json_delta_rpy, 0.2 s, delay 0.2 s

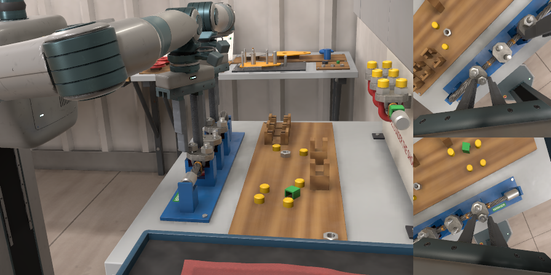R 503 -66 95, 0 0 -100, -53 -85 0, 33. L 493 123 94, 0 0 -100, -53 -85 0, 32. Camera 818 -1006 447, -27 91 -33, 96 26 -6

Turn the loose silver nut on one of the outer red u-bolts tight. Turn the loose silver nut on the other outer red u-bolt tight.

{"right": {"position": {"x": 0.3, "y": -1.4, "z": 0.0}, "rotation": {"roll": 0.1, "pitch": 0.2, "yaw": 24.3}, "grip": 0.25}, "left": {"position": {"x": 0.2, "y": -1.7, "z": -0.1}, "rotation": {"roll": 0.1, "pitch": -0.1, "yaw": 23.8}}}
